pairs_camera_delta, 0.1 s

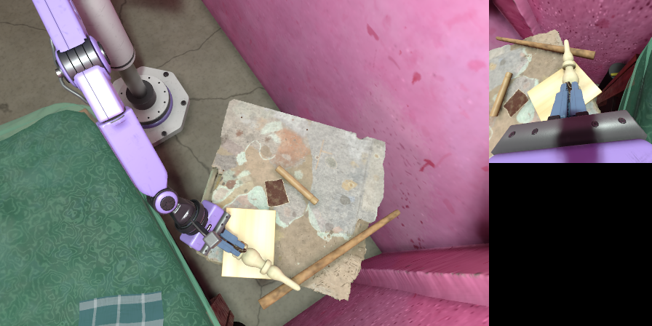R -21 184 840, 61 54 58, -52 82 -23, 8. Camera 1639, 1 -26 -97

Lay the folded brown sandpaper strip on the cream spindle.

position x=-1 y=+2 z=+4 rotation rx=+0.2 ry=+0.0 rz=+0.1 grip=+1
